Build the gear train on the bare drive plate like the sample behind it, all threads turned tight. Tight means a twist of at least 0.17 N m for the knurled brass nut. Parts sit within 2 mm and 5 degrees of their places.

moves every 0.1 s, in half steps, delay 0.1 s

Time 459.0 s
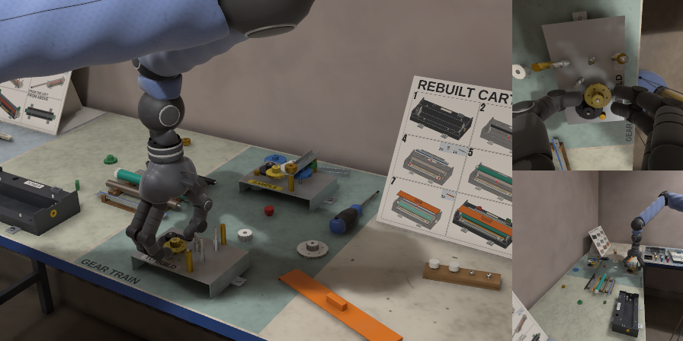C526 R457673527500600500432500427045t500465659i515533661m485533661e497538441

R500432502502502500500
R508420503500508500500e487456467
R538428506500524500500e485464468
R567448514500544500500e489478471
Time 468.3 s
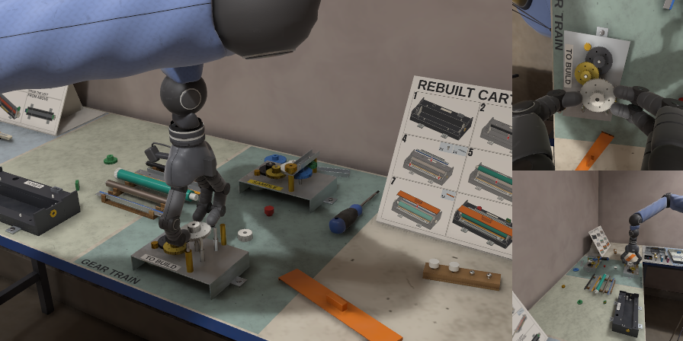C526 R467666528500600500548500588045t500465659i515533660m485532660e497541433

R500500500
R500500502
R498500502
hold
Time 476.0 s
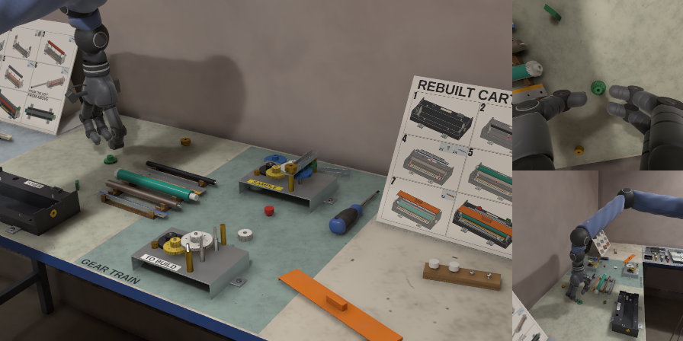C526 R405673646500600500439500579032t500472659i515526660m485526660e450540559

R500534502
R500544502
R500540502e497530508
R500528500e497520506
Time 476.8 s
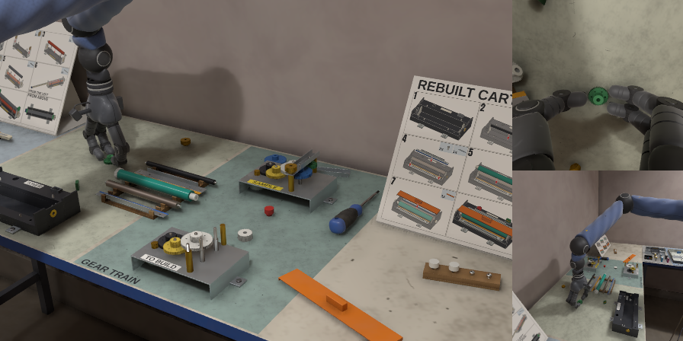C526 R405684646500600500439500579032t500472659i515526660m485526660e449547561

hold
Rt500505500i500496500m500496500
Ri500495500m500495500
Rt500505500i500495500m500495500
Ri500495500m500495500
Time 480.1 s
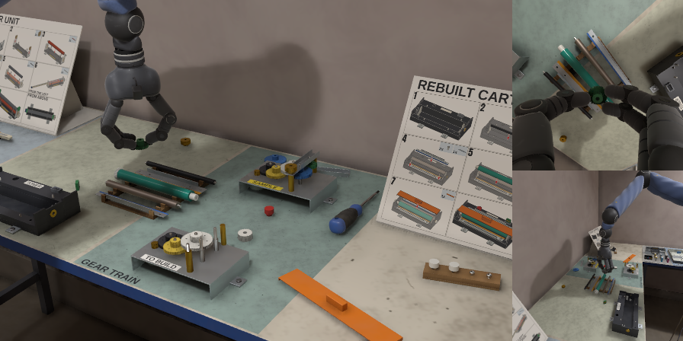C526 R435653597500600501404501473019t500477659i515520661m485518660e474507513

R553496407498434500500e528484414
R551496408498434500500e543512402
R553498410498436500500e544524398
R553500409498436500500e544536390
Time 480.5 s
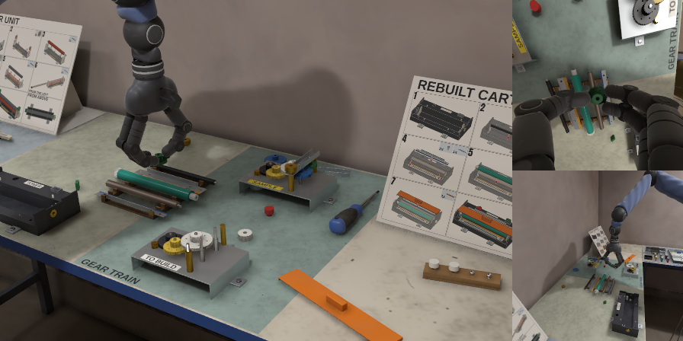C526 R445653579500600501424501435019t500477659i515520661m485518660e481505493

R553496410498436498500e534526391
R553498409498434498500e520506397
R551496410498434500500i500491495e509494402
R551498410498434500500e510502396
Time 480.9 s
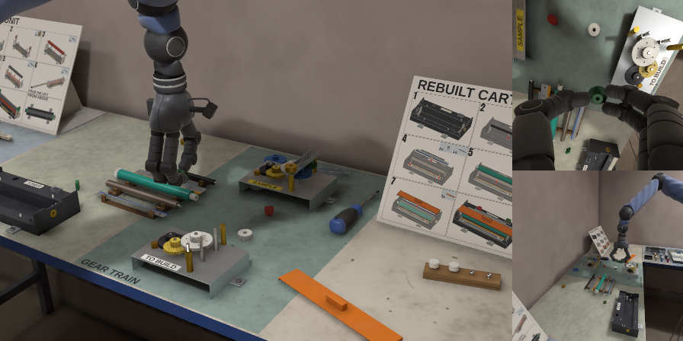C526 R459653556500600501470501405019t500477659i515520661m485518660e488508468

R550500412500434498500e517536385
R548506418500436498500e525576378
R543516432498436500500e526594394
R533526447498440500500e515570429
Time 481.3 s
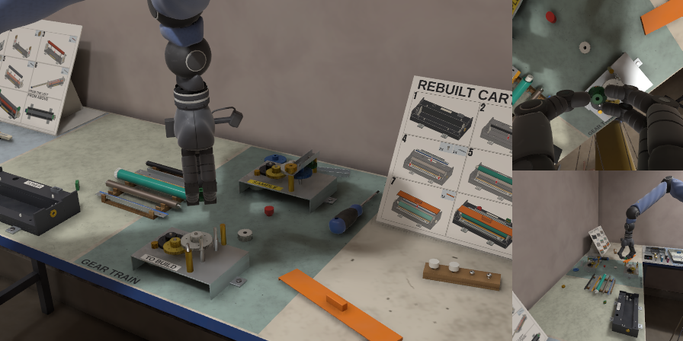C526 R470654536500600501519501402019t500477659i515520660m485518660e491516443

R517532469498458498500e509542467
R505532488498476498500e511544485
R500524498e511544489
R498514498e507534489
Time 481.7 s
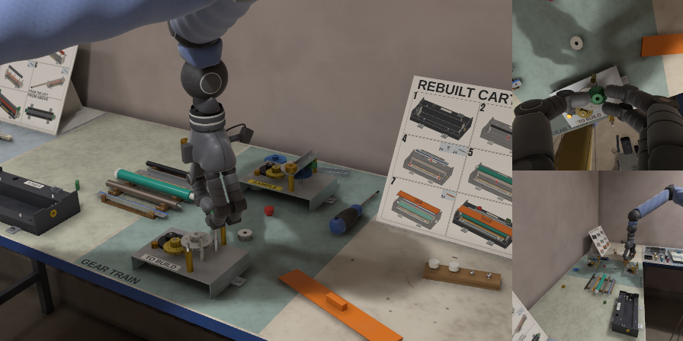C526 R476661528500600500550501413019t500477659i515520660m485518660e494528433

R498504500500500498500
hold
hold
hold
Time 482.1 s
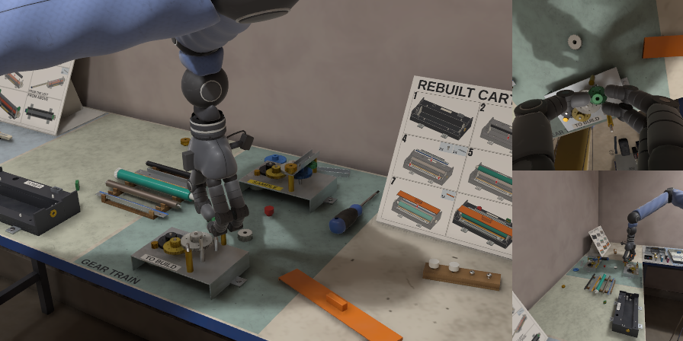C526 R476663528500600500551500414019t500477659i515520660m485518660e495532432

hold
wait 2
R494498499
R492500499
R492502501m500495498
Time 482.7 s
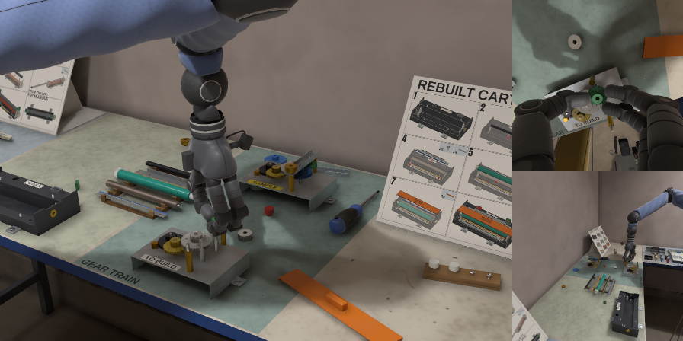C526 R476663528500600500551500414019t500477659i515520660m485518660e495532432

R494502501
R498502502
hold
hold
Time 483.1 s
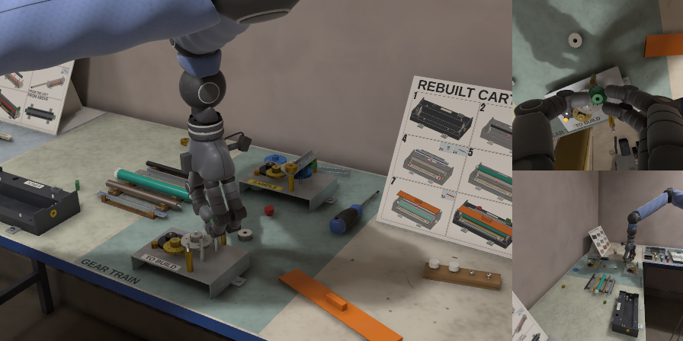C526 R475664528500600500551500414019t500477659i515520660m485518660e495532433

hold
R496498502
hold
R494500499
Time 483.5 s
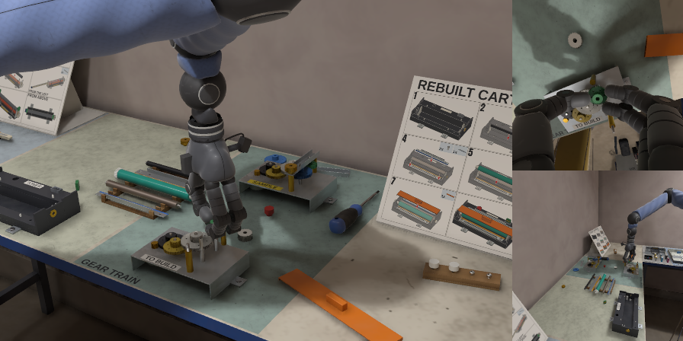C526 R475664528500600500551500414019t500477659i515520660m485518660e495532433

hold
R496500500
R498500500
hold
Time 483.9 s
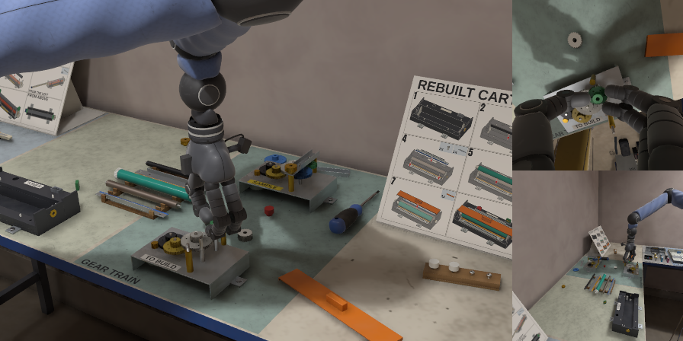C526 R475665528500600500551500414019t500477659i515520660m485518660e495532433

hold
R498498502
R498500502
hold
R496498500
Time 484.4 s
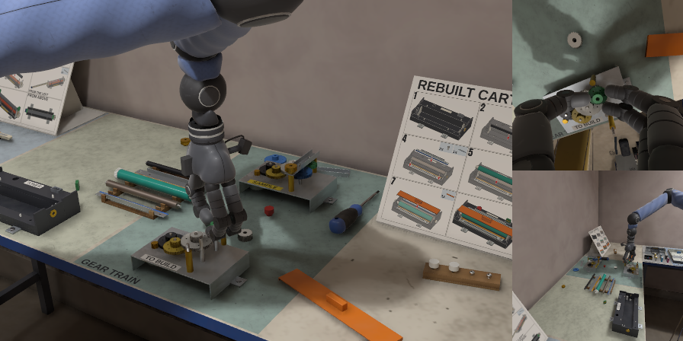C526 R475665528500600500551500414019t500477659i515520660m485518660e495533433

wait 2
Ri500492497m500494497
R498504502
R498510502
R496512500
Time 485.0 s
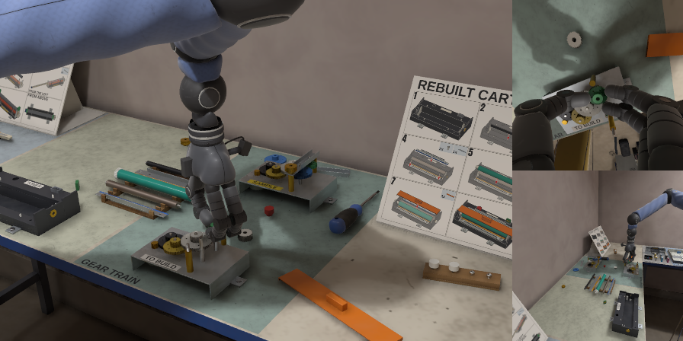C526 R475666528500600500551500414019t500477659i515520661m485518660e495533433

R496510500
R498508502
R498506502
R496502500
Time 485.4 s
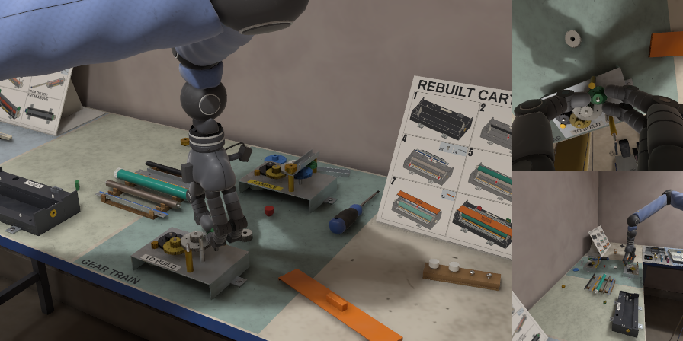C526 R475669528500600500551500414019t500477659i515520661m485518660e496535434

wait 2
Rt500507496i500494497m500495497
Rt500502499i500498499m500498499
Rt500499500i500501500m500501500
Rt500498500i500502500m500502500
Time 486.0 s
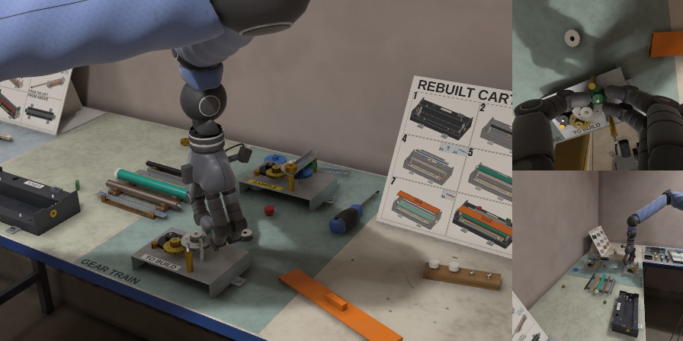C526 R475669528500600500551500414019t500477659i515520661m485518660e496535434

Rt500496500i500504500m500504500
R498492502500502500500t500493500i500508500m500509500
R498476502t500487501i500514500m500515500
R498454502t500490501i500511500
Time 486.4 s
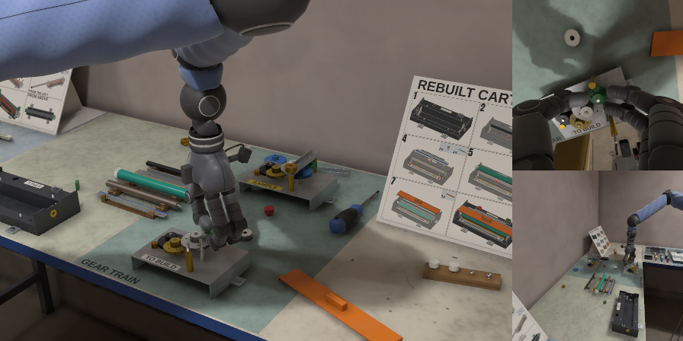C526 R475669528500600500550500413028t500473659i515524661m485523660e496535434

R501436510500506500500t500494500
R504430522500518500500e492464503
R511444549500538500500e497470534
R519464576498556502500e504486561
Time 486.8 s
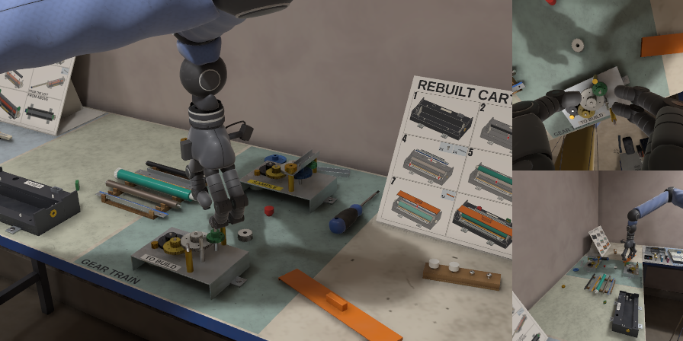C526 R476657530500600501544501410049t500463659i515535661m485535660e494529433

R522484586498564502500e507500575
R522492588500566500500e507508575
R522494588500566500500e505510575
R520496588502566500500
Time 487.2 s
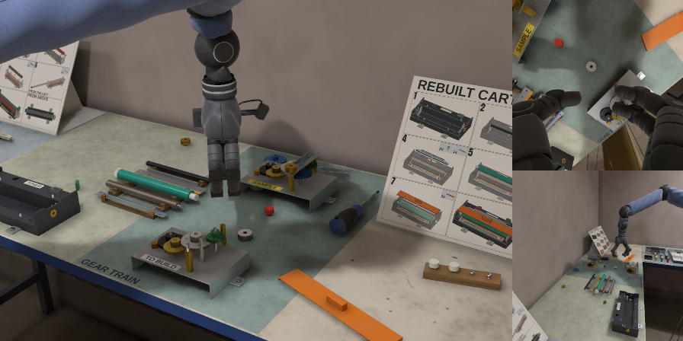C526 R481653548499600500499500400049t500463659i515535661m485535660e495527449

R520498588502566498500
R522496590502568498500
R522498590502568500500
R522498588502566500500e495518574
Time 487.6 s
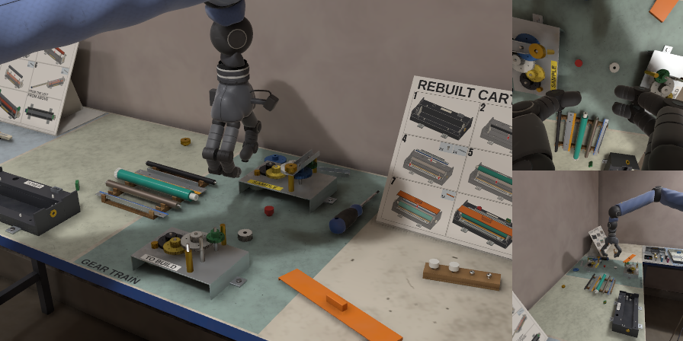C526 R486652567498600500451500413049t500463659i515535661m485535660e495530466

R522496588502566498500
R522496588502568498500
R520498586502566498500e483502579
R520496586502566498500e478496580
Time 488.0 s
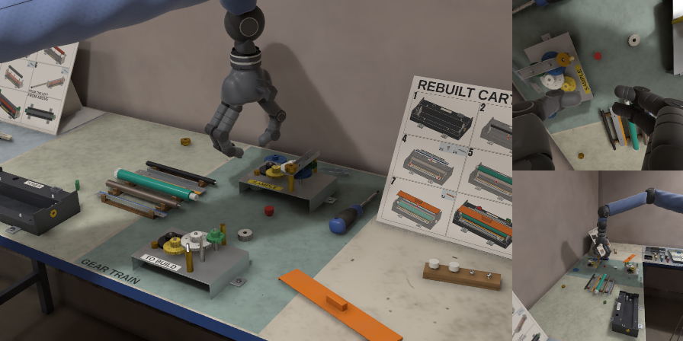C526 R491652585498600501418499443049t500463659i515535661m485535660e494535482

R522494590502566498500e481516577
R522498588502566498500e481530579
R522498588502564498500e472516584
R522496590502558498500e464504587
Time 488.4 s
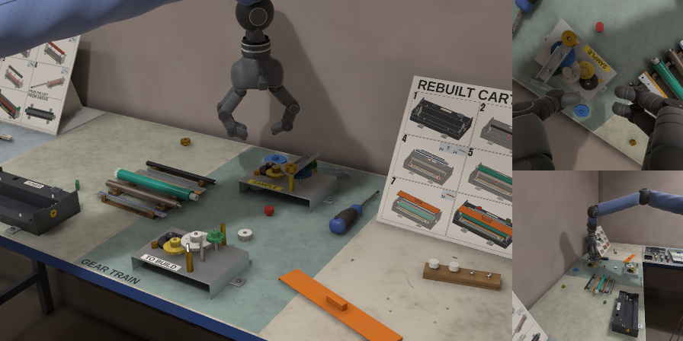C526 R497653606499600502400499497049t500463659i515535661m485535660e489536500

R523496595502540496500e457508596
R523502595502518496500e452520602
R520520588502506498500
R519540576
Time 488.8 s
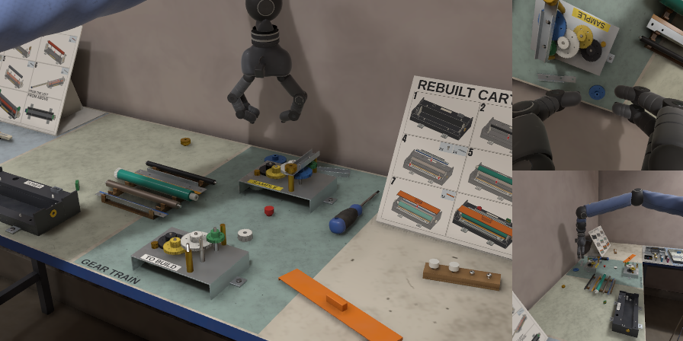C526 R503653627500600503404499528049t500463659i515535661m485535660e480537521

R512556545
R502564516
R500558502
R498544498
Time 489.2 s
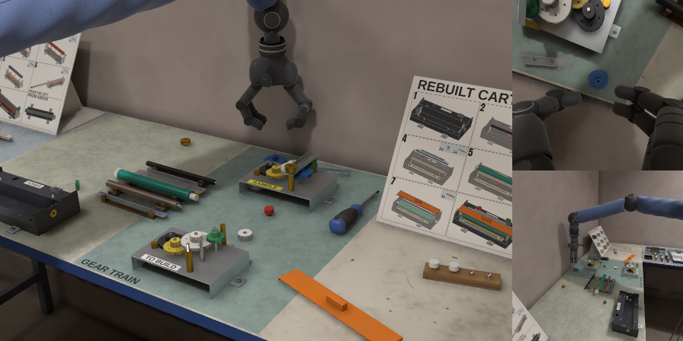C526 R506665638500600503404499529049t500463659i515535661m485535660e473547534

R496526500
R494516499
R496506500
R498500500
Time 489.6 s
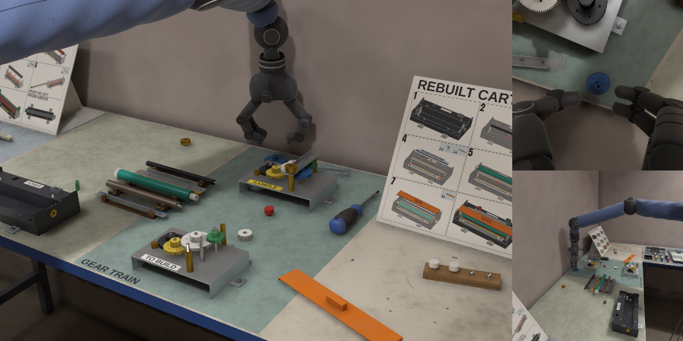C526 R506672638500600503404499528049t500463659i515535661m485535660e474552535

hold
hold
hold
R496516498
R496534496
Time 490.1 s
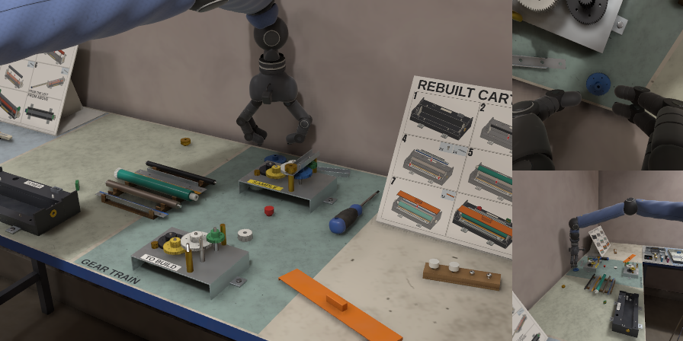C526 R506672638501600504404499528049t500463659i515535661m485535660e474552535

R496544496
R496542498
R496532500
R498516500
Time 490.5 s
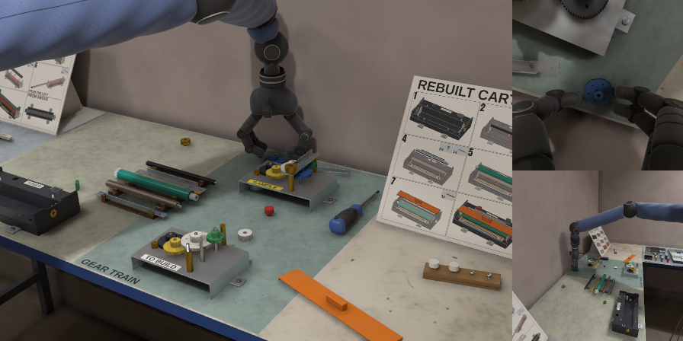C526 R506680637500600503404499528049t500463659i515535661m485535660e474558535

hold
hold
hold
Rt500505500i500495500m500495500
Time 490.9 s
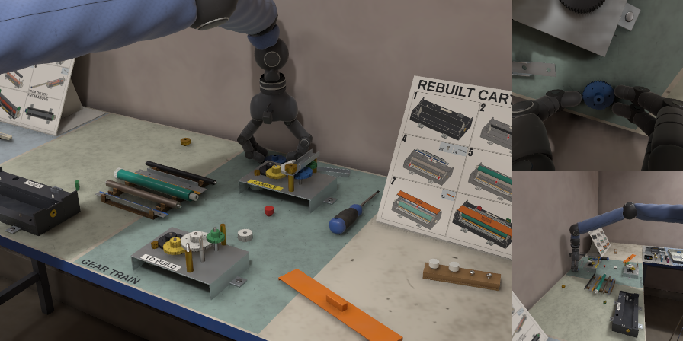C526 R506684637501600504404500528049t500463659i515535661m485535660e474560535

hold
Rm500495500
Rt500506500i500494500m500495500
Ri500494500m500495500
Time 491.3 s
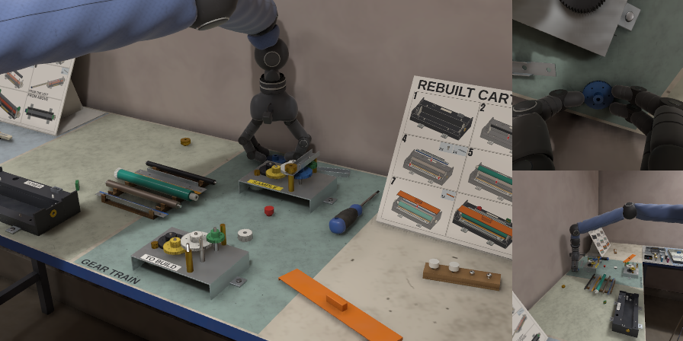C526 R506684637501600504404500528040t500468659i515530661m485530660e474560535

Rt500502499i500498499m500498499
Rt500506497i500495497m500496498
Rt500509495i500493496m500493496
Rt500510495i500492496
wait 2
R496480500
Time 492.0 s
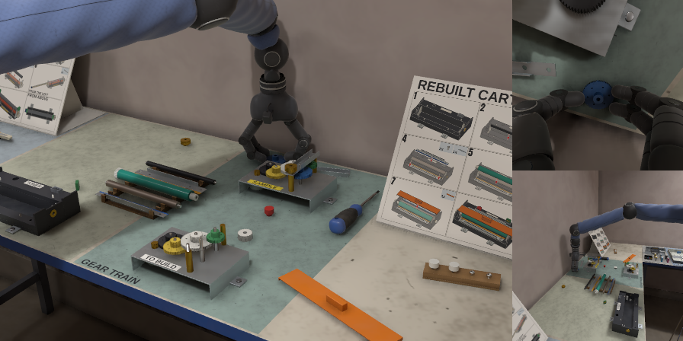C526 R506684637501600504404500528040t500468659i515530661m485530660e474560535

R496458500e496480504
R498434500e493462505
R496416500
R496400498
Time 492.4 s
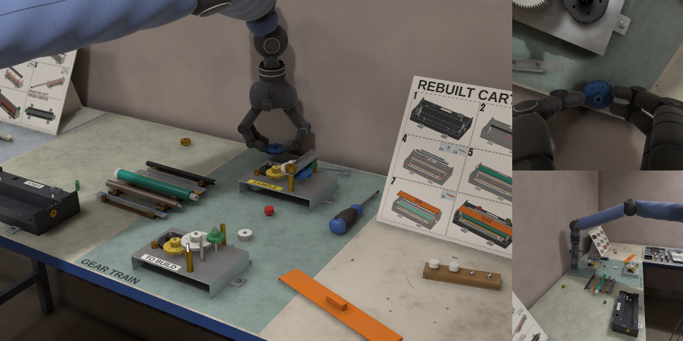C526 R506674637501600504404500528040t500468659i515530661m485530660e474554534

R491402487498500500500
R484420456
R475446423498498500500
R473470407500492500500
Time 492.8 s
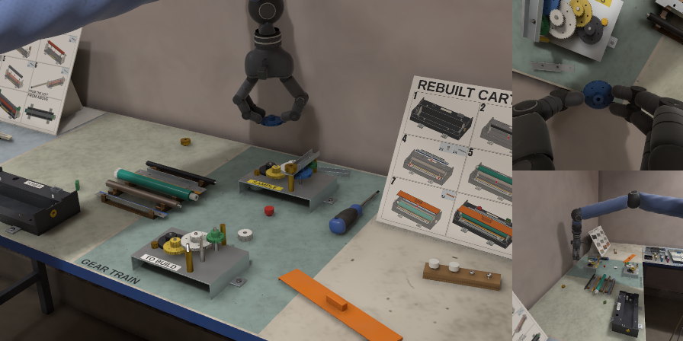C526 R503655631502600504404501528040t500468659i515530661m485530660e477541527

R470488409500482502500e538476417
R470500413498462502500
R471500421498444502500
R473500421498434502500
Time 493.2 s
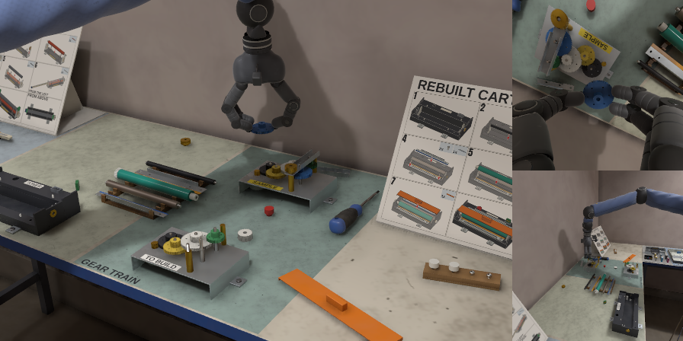C526 R498653614502600504401501513040t500468659i515530661m485530660e486533507

R475498421498432502500
R475498419498432502500
R473500421498432502500e509474445
R473498423498432502500e505470446
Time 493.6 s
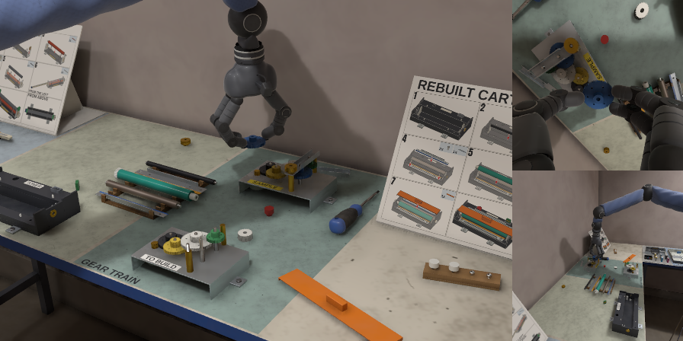C526 R493653596499600504407501463040t500468659i515530661m485530660e490528491

R475498423498434502500
R475498421498434500500
R475496421498432500500
R473498423498432502500e501476450
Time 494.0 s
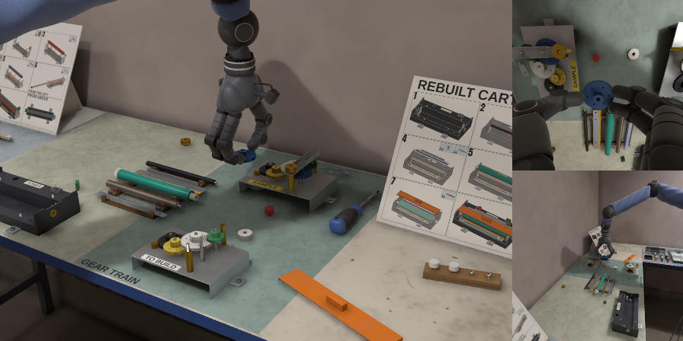C526 R487653577498600503443501418040t500468659i515530661m485530660e491521478

R473498425498432502500e501480448
R473498423498432502500e512512435
R475496423498434500500e512518431
R475498421498434500500e506508436
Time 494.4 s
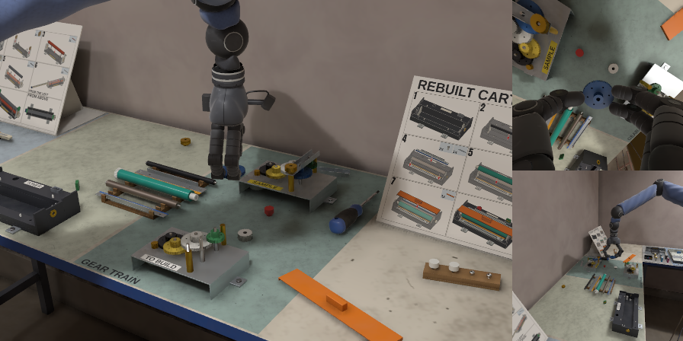C526 R482653560497600501491500400040t500468659i515530661m485530660e492518464

R473496423498432502500e508520430
R473498425498432502500e506520432
R473500425498432500500
R473498425498432500500
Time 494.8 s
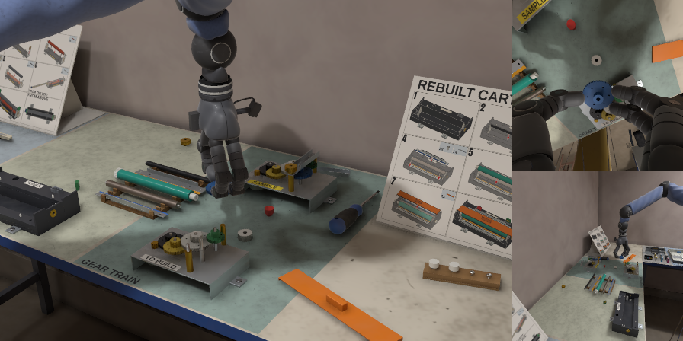C526 R477653543497600499542500409040t500468659i515530661m485530660e493521449

R475498425498432500500
R478502432498434500500
R479510440498434502500
R482516454500434502500e504538452
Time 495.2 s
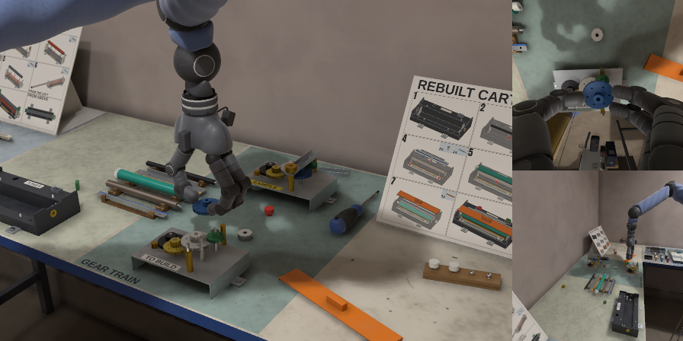C526 R472654527499600497581500442040t500468659i515530661m485530660e492520436

R485524464500436500500e508544461
R490528477498454500500
R493526487498474500500
R494518495498488500500
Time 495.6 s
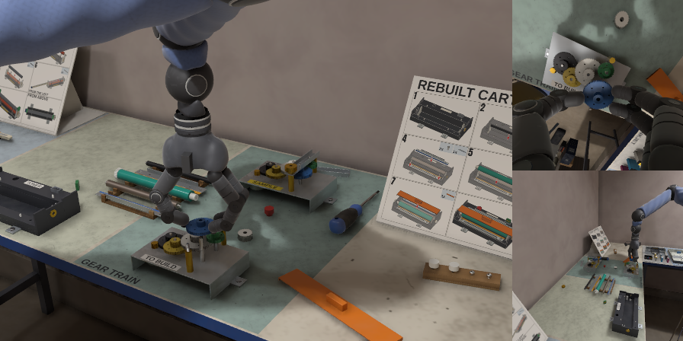C526 R470659520499600497597500477040t500468659i515530661m485530660e493526429

R496512498
hold
hold
hold
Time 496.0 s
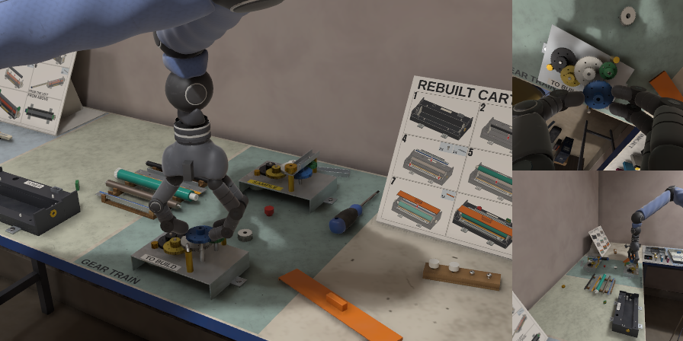C526 R470662520499600496598500482040t500468659i515530661m485530660e493528430

R496498502
hold
hold
hold
R498496500502500500500
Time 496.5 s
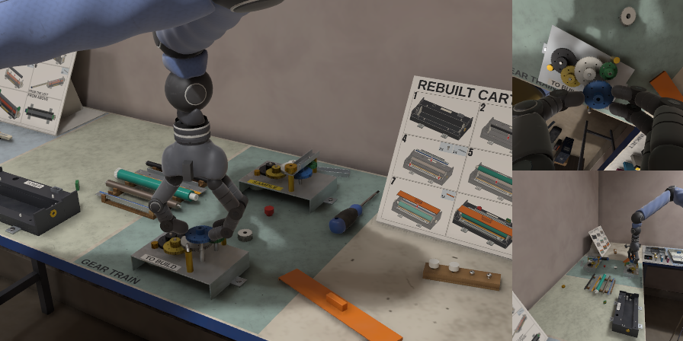C526 R470663520499600496598500482040t500468659i515530661m485530660e494528430

R498498500
R496502498
R496504498
R496506500
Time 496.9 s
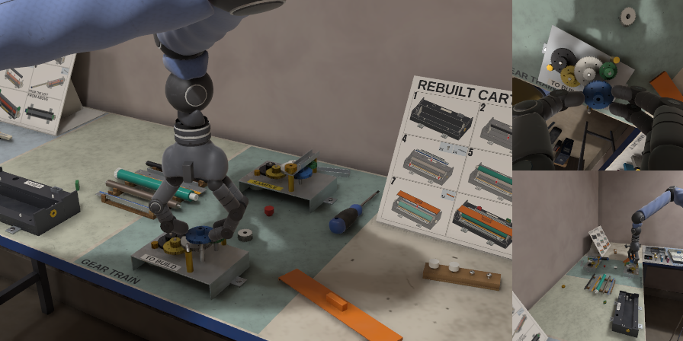C526 R470663519499600497598500482040t500468659i515530661m485530660e493529429

R496504500
R498502502
hold
R498500502
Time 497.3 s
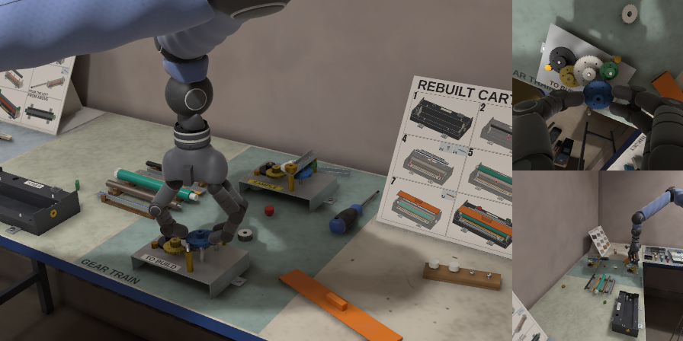C526 R469664519499600497598500482040t500468659i515530661m485530660e494530429

hold
R496500502
hold
R496498500
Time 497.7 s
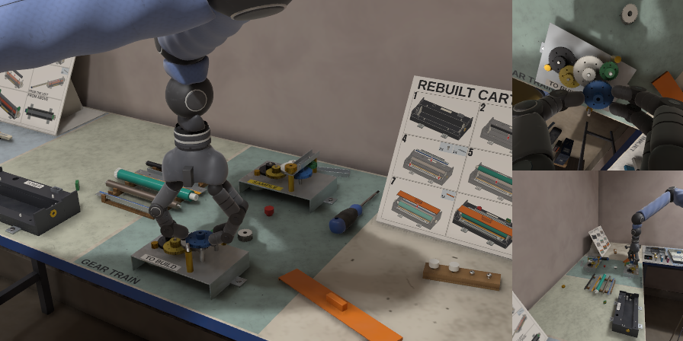C526 R469665519499600497598500482040t500468659i515530661m485530660e494530429

R496498500
R498500500
hold
R500500502
hold
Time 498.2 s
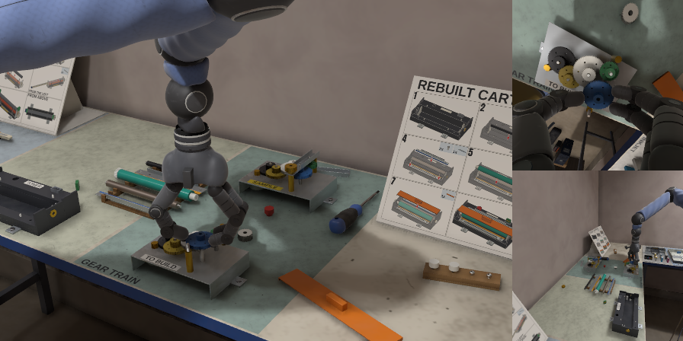C526 R469665519499600497598500482040t500468659i515530661m485530660e494530429

R498500502
R496500502
hold
hold
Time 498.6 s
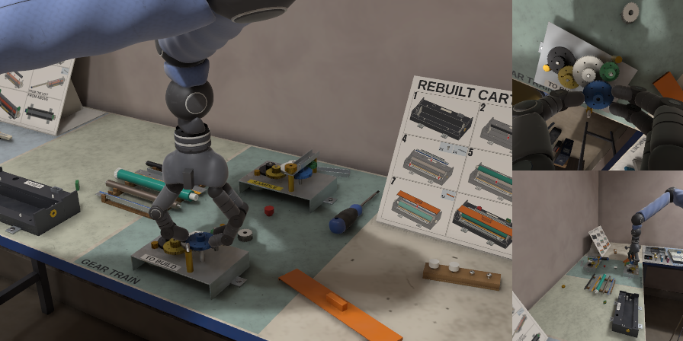C526 R469666519499600497598500482040t500468659i515530661m485530660e494531430

hold
R498502502
R498508502
R498510502
R498510502
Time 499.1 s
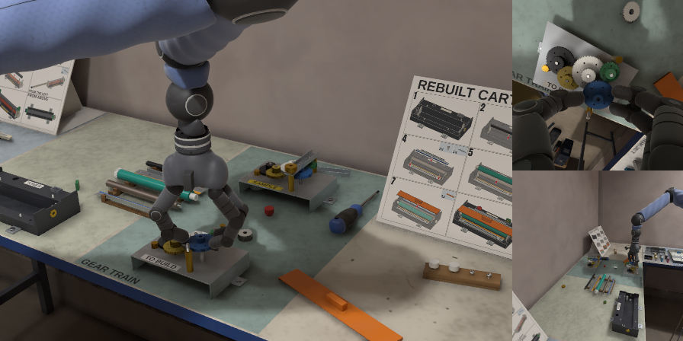C526 R469667519499600497598500482040t500468659i515530661m485530660e494532430

R496508502
R496506502
hold
R498500502
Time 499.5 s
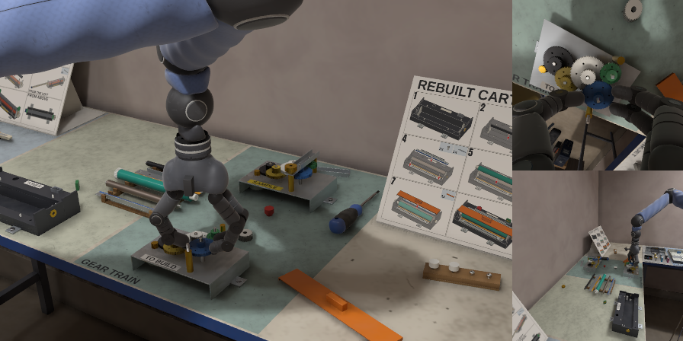C526 R469669519499600497598500482040t500468659i515531661m485530660e495533430

hold
hold
R498498500
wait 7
Rt500507497i500494498m500495498
R496498502t500502499i500498499m500498499
Rt500499500i500501500m500501500
Rt500497500i500502500m500502500
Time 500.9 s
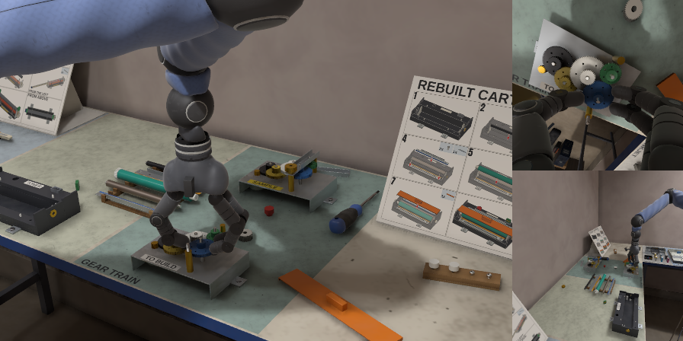C526 R470669519499600497598500482040t500468659i515530661m485530660e495533430

Rt500496500i500504500m500504500
R498494500t500496500
R498476500t500498500
R498456502500502500500
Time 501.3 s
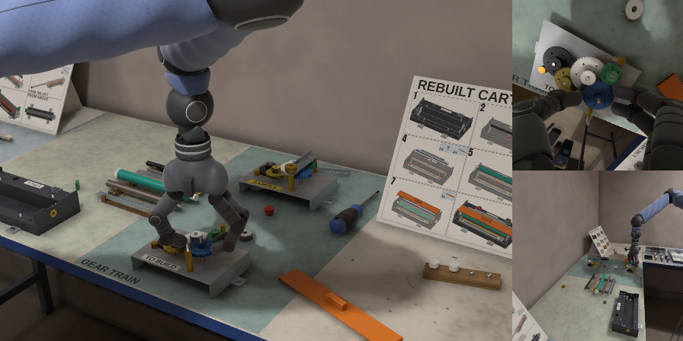C526 R469669519499600497598500482047t500464659i515534661m485533660e495533430

R499442506500508500500
R505436513498518498500
R513446531498538500500e495470514
R521462550500554500500
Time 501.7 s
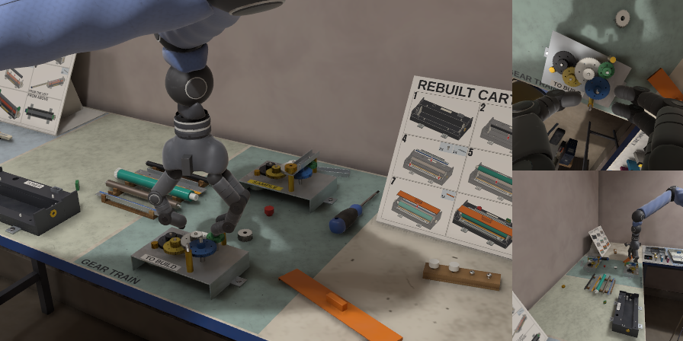C526 R470658520500600497597500475048t500464659i515534661m485534660e493528428

R527478559500562500500
R529488559500566498500
R528494561500568498500e508506543
R526496561502566498500e506508543
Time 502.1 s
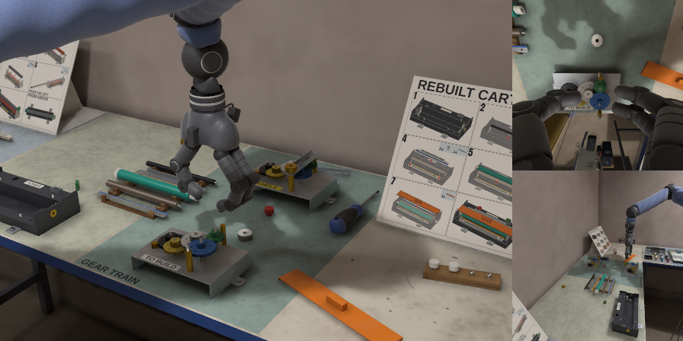C526 R476653532498600497576500435048t500464659i515535661m485534660e494525437

R526496563502566498500e506510545
R526498563502566498500
R528498563502566498500
R528498561500566498500
